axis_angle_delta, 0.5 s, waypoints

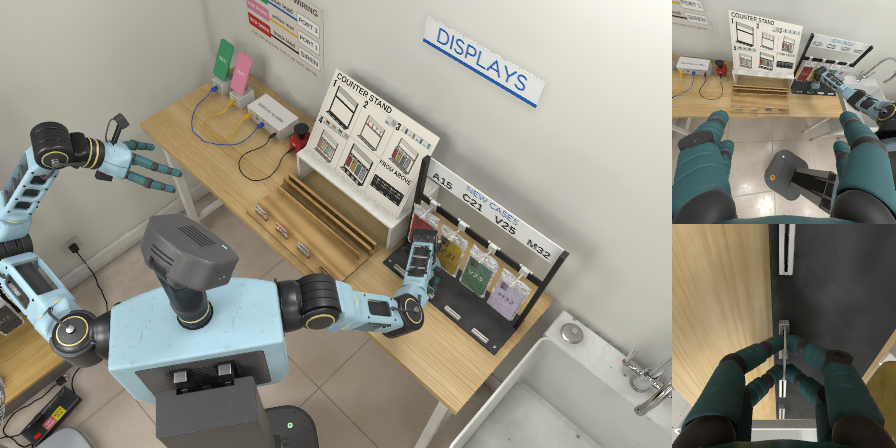R 306 -614 48, -17 -13 -98, 59 -80 0, 0, tips 19 -5 130, 19 7 130, -19 6 131, -19 -6 131. L 384 52 666, 22 -71 -67, -85 -48 23, 112, tips 19 66 131, 19 -66 131, -19 -66 131, -19 66 131. Base. Camera -443 -176 1587, 55 -11 -83, -18 -98 1

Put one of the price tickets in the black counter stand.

right position: 0.0 0.0 -0.4; rotation: -0.46 0.88 0.12 0.1; thumb: 0.0 0.3 -0.1; index: 0.0 -0.5 -0.2; middle: 0.0 -0.5 -0.2; ring: 0.0 0.5 -0.2
left position: 0.0 0.0 0.0
base: 0.0 0.0 0.0
